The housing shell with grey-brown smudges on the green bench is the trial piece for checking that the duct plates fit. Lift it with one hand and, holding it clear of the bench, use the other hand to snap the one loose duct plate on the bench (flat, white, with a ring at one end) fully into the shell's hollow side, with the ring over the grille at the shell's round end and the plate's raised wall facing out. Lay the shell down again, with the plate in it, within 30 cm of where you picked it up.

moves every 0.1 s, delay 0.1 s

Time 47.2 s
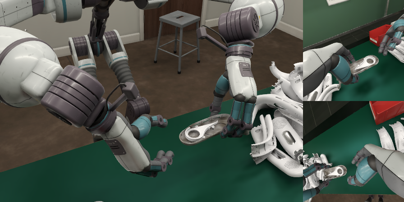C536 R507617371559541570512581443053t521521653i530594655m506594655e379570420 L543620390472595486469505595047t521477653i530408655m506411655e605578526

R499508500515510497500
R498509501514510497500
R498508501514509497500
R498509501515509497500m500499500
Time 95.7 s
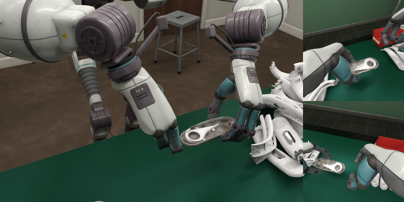C536 R508606370523586545536535414026t524526633i525590635m508554593e383561421 L542620387460591491458491590047t522477653i530408655m506411655e603575522

hold
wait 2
Rt500499501i500501502m500500501
Rt501494509i499509511m500501514
Rt501480518i501524518m498512538
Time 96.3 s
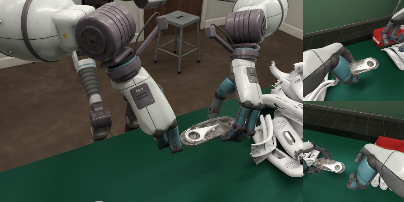C536 R508606370523587545536535414027t524525634i525592637m508554594e383561421 L542620388460591491458491590047t522477653i530408655m506411655e603575522

Rt500468517i503531515m497547555
Rt498469508i505524506m498571543
Rt497482501i505510500m500561520
Rt497492499i503505499m501528502
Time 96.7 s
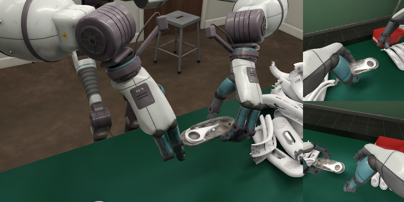C536 R508606370523587545536535414107t523491653i528626655m505611654e383561421 L542620388460591491458491590047t522477653i530408655m506411655e603575522

Rm500510499
Rm500504500
R500501500502501500500t500504501i500498500m500496500
R500502499504502500500t500508501i500494500m500490500
